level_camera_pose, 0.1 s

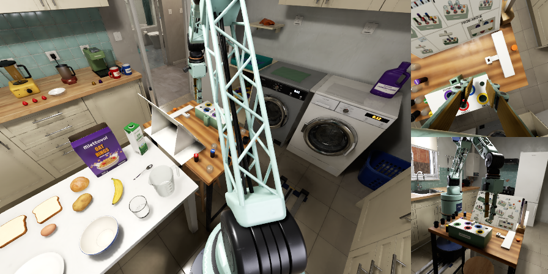R -51 559 981, 1 100 -1, -30 1 95, 42. Base. Camera 729, 0 69 73, 100 0 0
R487640495501600499470501595042 B500500500

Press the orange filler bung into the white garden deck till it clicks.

R472643502500600500498500600042
